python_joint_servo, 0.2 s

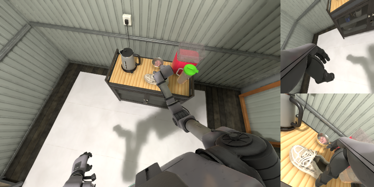R joints 15 9 85 -13 -70 38, 555 -398 183, 0 0 -100, 80 -60 1, 96, tips 15 -12 123, 26 105 124, 5 107 126, -16 106 122, -39 101 104. L joints -58 35 137 0 -55 30, 180 359 174, -19 12 -97, -98 3 20, 42, tips 15 -18 124, 23 -75 125, 5 -75 125, -13 -75 122, -34 -75 109. Torso joints 503. Base. Head -26 69. Camera 210 -25 913, 33 -16 -93, -44 -90 0
right.servo_j([0.263, 0.164, 1.488, -0.228, -1.226, 0.661])
right.gripper.move(0.096)
right.move_thumb(0.015, -0.012, 0.123)
right.move_index(0.026, 0.105, 0.124)
right.move_middle(0.005, 0.107, 0.126)
right.move_ring(-0.016, 0.106, 0.122)
right.move_little(-0.039, 0.101, 0.104)
left.servo_j([-1.005, 0.616, 2.397, 0.001, -0.964, 0.515])
left.gripper.move(0.042)
left.move_thumb(0.015, -0.018, 0.124)
left.move_index(0.023, -0.075, 0.125)
left.move_middle(0.005, -0.075, 0.125)
left.move_ring(-0.013, -0.075, 0.122)
left.move_little(-0.034, -0.075, 0.109)
torso.move(0.503)
base.move(0.000, 0.000, 0.000)
head.move(-0.451, 1.200)

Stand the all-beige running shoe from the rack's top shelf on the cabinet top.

right.servo_j([0.187, 0.136, 1.691, -0.248, -1.357, 0.639])
right.move_index(0.026, 0.106, 0.124)
right.move_little(-0.040, 0.101, 0.104)
left.servo_j([-1.004, 0.614, 2.397, 0.001, -0.965, 0.513])
left.move_thumb(0.015, -0.018, 0.125)
left.move_index(0.023, -0.076, 0.126)
left.move_little(-0.034, -0.076, 0.109)
